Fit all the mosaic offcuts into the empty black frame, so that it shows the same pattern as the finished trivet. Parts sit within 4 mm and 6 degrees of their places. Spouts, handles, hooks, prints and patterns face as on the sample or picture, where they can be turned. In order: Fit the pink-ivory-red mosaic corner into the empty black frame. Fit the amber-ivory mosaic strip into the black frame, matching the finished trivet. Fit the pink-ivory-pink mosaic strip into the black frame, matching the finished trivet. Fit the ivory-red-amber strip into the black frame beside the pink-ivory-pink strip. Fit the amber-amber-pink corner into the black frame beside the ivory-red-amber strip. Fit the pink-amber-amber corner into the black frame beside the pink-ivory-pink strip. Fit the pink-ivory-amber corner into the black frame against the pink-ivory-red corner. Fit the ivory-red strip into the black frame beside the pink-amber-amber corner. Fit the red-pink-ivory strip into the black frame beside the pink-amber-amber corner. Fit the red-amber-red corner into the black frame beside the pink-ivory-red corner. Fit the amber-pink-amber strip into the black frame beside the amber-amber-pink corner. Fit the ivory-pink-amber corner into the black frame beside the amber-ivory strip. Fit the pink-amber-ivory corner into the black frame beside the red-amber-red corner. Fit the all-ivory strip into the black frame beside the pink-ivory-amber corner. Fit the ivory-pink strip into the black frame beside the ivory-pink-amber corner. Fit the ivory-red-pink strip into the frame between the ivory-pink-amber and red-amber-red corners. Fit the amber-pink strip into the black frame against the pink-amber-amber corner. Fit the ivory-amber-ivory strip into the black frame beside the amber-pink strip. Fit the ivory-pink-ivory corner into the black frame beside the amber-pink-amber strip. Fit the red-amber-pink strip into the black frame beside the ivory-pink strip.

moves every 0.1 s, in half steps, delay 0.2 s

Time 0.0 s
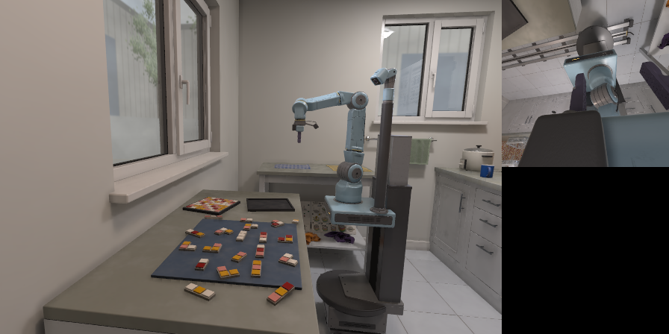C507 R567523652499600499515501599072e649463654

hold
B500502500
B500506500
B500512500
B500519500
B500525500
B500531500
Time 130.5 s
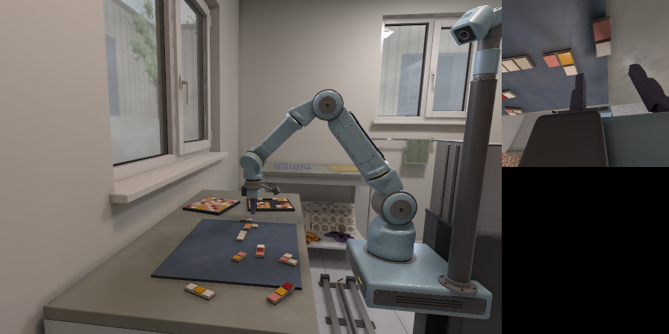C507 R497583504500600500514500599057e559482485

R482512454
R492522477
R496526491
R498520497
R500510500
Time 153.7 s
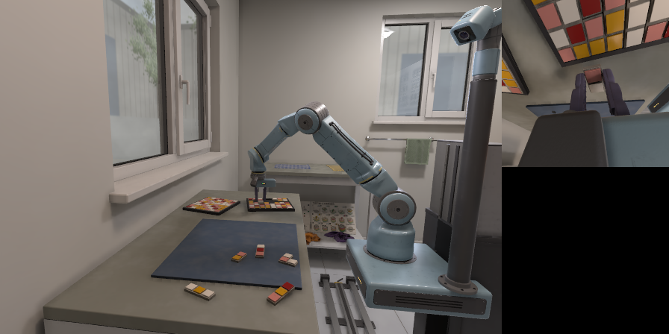C507 R505583557500600500600500493023e549492500

R531500580501578502500
R530500578501576502500
R531500580500578500500
R531500580502578499500
R530500576502574499500
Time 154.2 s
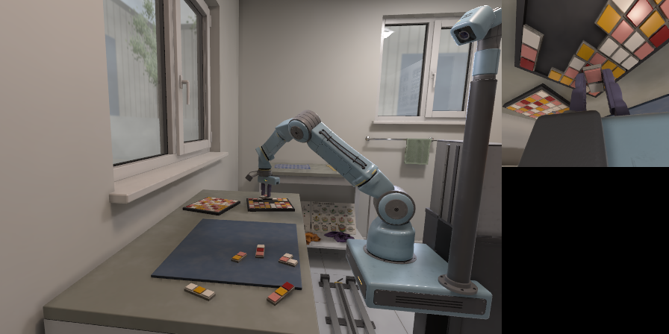C507 R513583579499600500568501427023e545499509

R530502571500570500500
R524506558501556502500
R517510544501542502500
R510518527500526500500
R505528511500512500500
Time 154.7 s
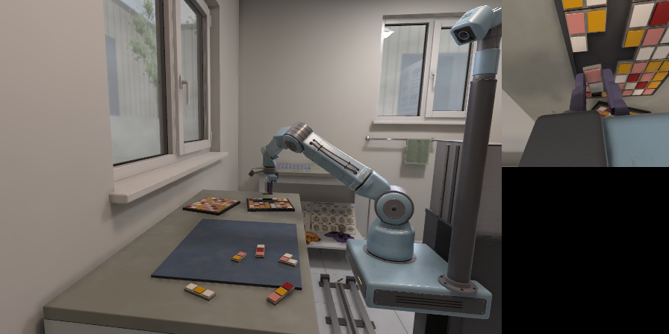C507 R520583598499600501513501401023e543510521

R502524503
R501514502e490514499
R500506500500500500500e492510498
Re497502499
R500500500
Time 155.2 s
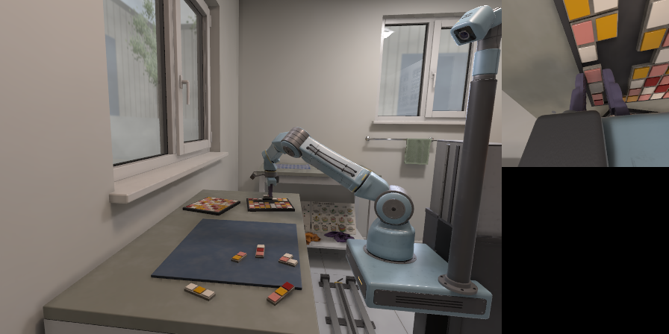C507 R521589600499600501504501400023e541515524

hold
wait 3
R500500500501500497500
R500500500501500494500
R500500500501502490500
R500502500501502487500
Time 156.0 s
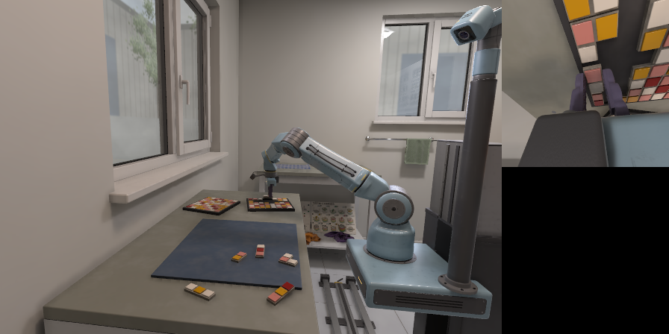C507 R521589600500600501504501400023e540516524

R500502500502500489500
R500502500501500494500
R503506501
R501510502499500498500
R500508500
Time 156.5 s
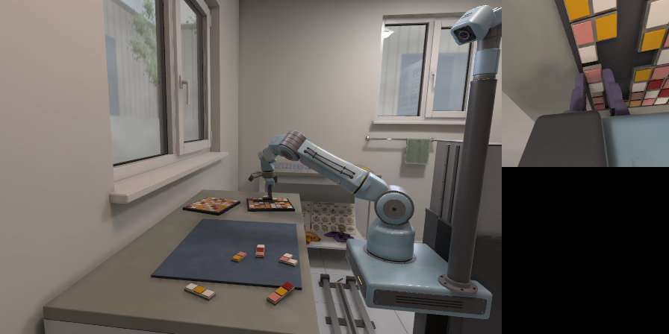C507 R521589600508600502503502400023e538519523

R500508500
R500508500
R499510503
R501510504
hold
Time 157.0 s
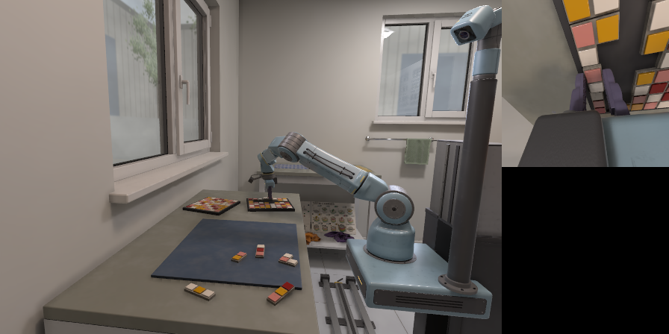C507 R521591600509600502503501400023e538520524

R499502503
hold
hold
R500500500500500500500
hold
